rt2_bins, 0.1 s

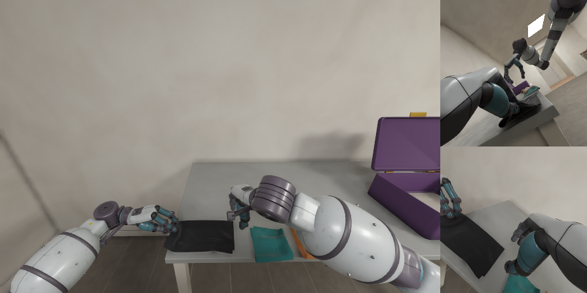R 661 -66 931, 14 4 -99, 96 22 15, 55, tips 21 20 153, 30 96 154, 6 96 155. L 673 187 846, 0 -79 -62, 0 62 -79, 0, tips 21 -47 154, 27 -64 155, 6 -62 155. Base. Head 0 24. Camera 240 1 1389, 91 0 -41, 0 -100 0

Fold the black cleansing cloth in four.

0 129 114 131 128 128 124 136 128 128 128 128 128 128 128 128 128 128 125 134 138 128 127 254 128 128 128 128 128 128 128 128 128 128 128 128 128 128
